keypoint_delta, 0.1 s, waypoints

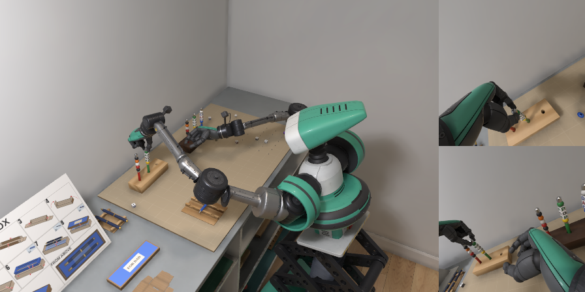R -123 962 1350, -71 37 -60, -65 -1 76, 12, tips 16 28 124, 15 65 125, 7 44 74, -10 40 66, -21 39 60. L -296 922 1260, 9 99 12, 85 -1 -52, 1, tips 16 -35 124, 16 -57 126, 7 -45 63, -10 -43 56, -22 -42 51. Base. Camera 1092, 0 58 81, 100 -1 0

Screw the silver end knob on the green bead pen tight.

R500498501497502503503502496t500500500i500500500m500499499r500500499l500500500 L500500500496500503504500498t501490497i502511496m500500500r500500500l500500500 B500500499
